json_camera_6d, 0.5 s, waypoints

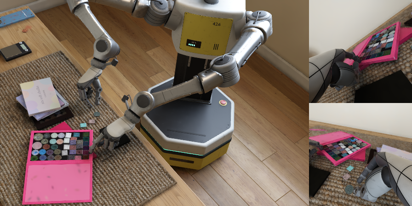R -248 1 1725, 17 89 42, -87 34 -37, 3, tips 16 36 134, 17 65 136, 7 47 80, -11 44 71. L -182 173 1620, -30 79 53, 66 -23 72, 0, tips 27 -85 102, 31 -119 130, 6 -44 71, -10 -41 63. Camera 1319, 8 -68 -73
{"right": {"position": [-0.248, 0.001, 1.725], "rotation": [0.470, 0.297, -0.831, -0.866, 0.335, -0.370], "gripper": 0.003, "thumb": [0.016, 0.036, 0.134], "index": [0.017, 0.065, 0.136], "middle": [0.007, 0.047, 0.080], "ring": [-0.011, 0.044, 0.071]}, "left": {"position": [-0.182, 0.173, 1.620], "rotation": [-0.690, -0.566, 0.452, 0.659, -0.232, 0.716], "gripper": 0.000, "thumb": [0.027, -0.085, 0.102], "index": [0.031, -0.119, 0.130], "middle": [0.006, -0.044, 0.071], "ring": [-0.010, -0.041, 0.063]}}

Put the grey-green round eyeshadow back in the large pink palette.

{"right": {"position": [-0.236, 0.027, 1.724], "rotation": [0.469, 0.297, -0.832, -0.867, 0.336, -0.368], "gripper": 0.003, "thumb": [0.017, 0.037, 0.135], "index": [0.017, 0.064, 0.135], "middle": [0.007, 0.047, 0.080], "ring": [-0.011, 0.044, 0.071]}, "left": {"position": [-0.181, 0.176, 1.625], "rotation": [-0.690, -0.563, 0.455, 0.666, -0.247, 0.704], "gripper": 0.000, "thumb": [0.027, -0.085, 0.103], "index": [0.030, -0.108, 0.134], "middle": [0.006, -0.044, 0.070], "ring": [-0.010, -0.041, 0.063]}}
